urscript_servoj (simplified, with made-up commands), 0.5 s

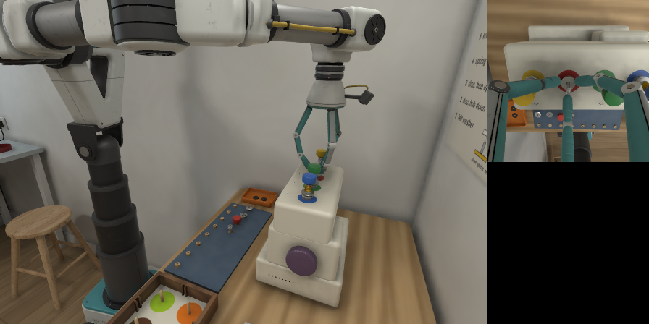R joints 93 19 -94 56 -86 88 -12, 667 -61 262, 0 0 -100, -66 -75 0, 24, tips 0 -19 199, 16 9 199, -16 9 199. Torso joints 420. Base. Camera 615 -671 500, -20 91 -36, 98 22 1
servoj([1.6224, 0.3318, -1.6417, 0.9706, -1.5084, 1.5432, -0.2126])
rq_move(220)
set_thumb([0.000, -0.019, 0.199])
set_index([0.016, 0.009, 0.199])
set_middle([-0.016, 0.009, 0.199])
set_torso([0.420])
set_base([0.000, 0.000, 0.0000])

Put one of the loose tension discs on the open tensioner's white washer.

servoj([1.7031, 0.3762, -1.6409, 1.1046, -1.4605, 1.5974, -0.1235])
rq_move(219)
set_middle([-0.016, 0.009, 0.200])
set_base([0.000, 0.000, 0.0001])
